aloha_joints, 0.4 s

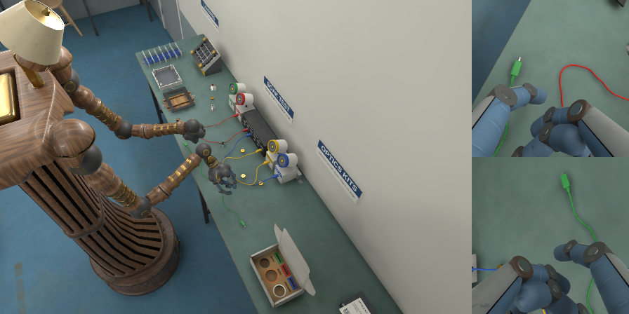R joints 27 8 -43 102 -28 -97 -112, 654 -280 108, 30 -49 -82, -43 69 -58, 0, tips 0 19 150, 20 0 179, 0 -24 109, -20 0 179. L joints 15 16 -47 97 -20 -116 -82, 611 167 110, 13 50 -86, 22 83 52, 0, tips 0 -19 149, 20 0 179, 0 24 109, -20 0 178. Torso joints 531. Base. Camera 291 -1161 1688, 24 54 -80, 90 -43 -2
[0.256, 0.279, -0.815, 1.693, -0.355, -2.016, -1.434, 0.00, 0.000, -0.019, 0.149, 0.020, 0.000, 0.179, 0.000, 0.024, 0.109, -0.020, 0.000, 0.178, 0.477, 0.147, -0.757, 1.784, -0.493, -1.693, -1.953, 0.00, 0.000, 0.019, 0.150, 0.020, 0.000, 0.179, 0.000, -0.024, 0.109, -0.020, 0.000, 0.179, 0.531, 0.000, 0.000, 0.000]

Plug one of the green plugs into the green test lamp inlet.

[-0.106, 0.226, -0.388, 1.664, -0.490, -2.011, -1.428, 0.00, 0.000, -0.025, 0.144, 0.020, 0.000, 0.179, 0.000, 0.026, 0.113, -0.020, 0.000, 0.178, 0.490, 0.143, -0.741, 1.762, -0.529, -1.703, -1.889, 0.00, 0.000, 0.023, 0.146, 0.020, 0.000, 0.179, 0.000, -0.026, 0.113, -0.020, 0.000, 0.179, 0.531, 0.000, 0.000, 0.001]
